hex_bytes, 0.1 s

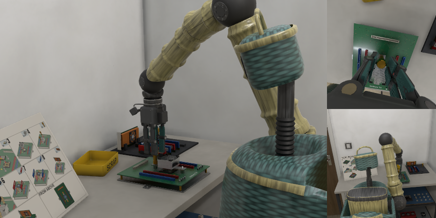R -46 542 1780, 0 100 -2, 59 2 80, 31. Base. Camera 642, -1 22 97, 100 3 0

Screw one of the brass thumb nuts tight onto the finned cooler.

8038028057E781381CAC1800800800
